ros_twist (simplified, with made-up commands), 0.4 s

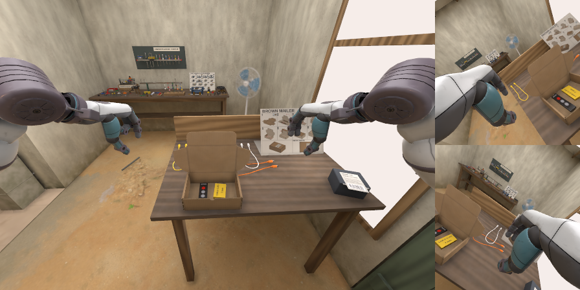R 662 -268 1164, 25 5 -97, 95 16 25, 65, tips 21 15 153, 30 101 154, 6 100 155. L 657 274 1165, 25 -4 -97, -95 16 -25, 31, tips 21 -23 153, 21 -93 155, 9 -54 93. Base. Head 0 31. Camera 226 0 1413, 85 0 -52, 0 -100 0

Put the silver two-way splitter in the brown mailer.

right_twist: {linear: {x: 0.000, y: 0.000, z: 0.000}, angular: {x: 0.00, y: 0.00, z: 0.00}}
right_gripper: {position: 0.065}
right_thumb: {thumb_x: 0.000, thumb_y: 0.000, thumb_z: 0.000}
right_index: {index_x: 0.000, index_y: 0.000, index_z: 0.000}
right_middle: {middle_x: 0.000, middle_y: 0.000, middle_z: 0.000}
left_twist: {linear: {x: 0.000, y: 0.000, z: 0.000}, angular: {x: 0.00, y: 0.00, z: 0.00}}
left_gripper: {position: 0.030}
left_thumb: {thumb_x: 0.000, thumb_y: 0.000, thumb_z: 0.000}
left_index: {index_x: 0.000, index_y: 0.000, index_z: 0.000}
left_middle: {middle_x: 0.000, middle_y: 0.000, middle_z: 0.000}
cmd_vel: {linear: {x: 0.003, y: 0.083}, angular: {z: -0.070}}
head: {pan: 0.00, tilt: 0.00}
